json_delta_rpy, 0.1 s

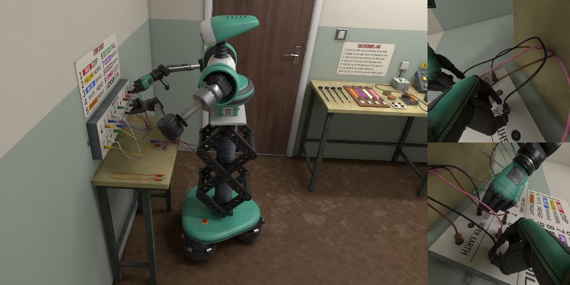R 539 -148 1013, 90 1 -43, -1 100 0, 3, tips 19 35 123, 16 62 125, 7 45 63, -11 43 56, -22 42 51. L 529 -33 933, 89 2 -45, -2 100 0, 10, tips 15 -29 124, 15 -65 125, 6 -43 74, -10 -40 64, -21 -40 56. Base. Camera 35 1625 1768, 1 -85 -52, -100 -3 4

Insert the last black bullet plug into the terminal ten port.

{"right": {"position": {"x": -7.1, "y": 5.9, "z": 9.3}, "rotation": {"roll": -0.3, "pitch": 1.9, "yaw": -3.0}, "grip": 0.05}, "left": {"position": {"x": -18.0, "y": 10.3, "z": 3.0}, "rotation": {"roll": 0.1, "pitch": 2.6, "yaw": -0.1}, "index": {"index_x": 0.0, "index_y": 1.7, "index_z": -0.5}}, "base": {"forward": -0.7, "left": 0.0, "turn_left": 0.0}}
